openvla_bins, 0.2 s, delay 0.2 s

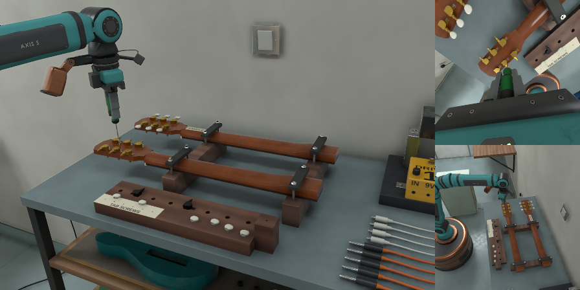R -273 -85 1052, 4 90 42, 53 34 -78, 20. Base. Camera 555, -4 -91 -42

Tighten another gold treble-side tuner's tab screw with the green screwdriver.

129 131 128 128 128 128 1 128 128 128
